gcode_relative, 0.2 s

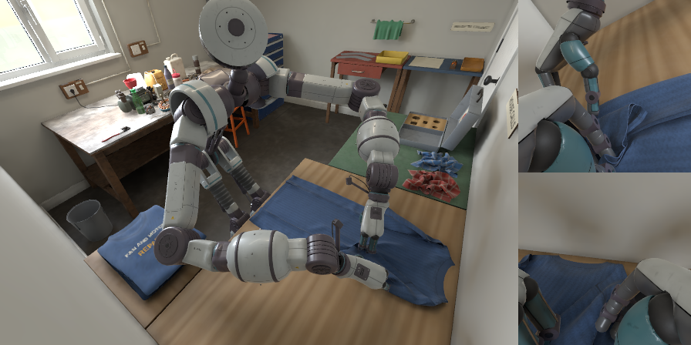R 819 -219 34, -1 53 -85, 100 2 0, 21, tips 21 38 153, 30 78 154, 5 81 155. L 768 -118 25, 0 -4 -100, -39 92 -3, 0, tips 22 -52 151, 30 -71 154, 6 -70 153. Base. Camera 836 -713 797, -52 58 -63, 79 61 -8

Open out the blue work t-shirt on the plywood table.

T1 G91 G1 X-1.7 Y-9.2 Z23.9 A-2.3 B-0.2 C0.0 S25.6
T1 M100 (thumb) 0.0 -1.7 0.9
T1 M100 (index) 0.0 1.7 0.4
T1 M100 (middle) 0.2 1.3 0.1
T2 G91 G1 X1.2 Y6.0 Z14.8 A0.5 B-0.1 C-2.2 S0.0
T2 M100 (thumb) 0.0 -1.0 0.2
T2 M100 (middle) 0.0 1.3 0.2
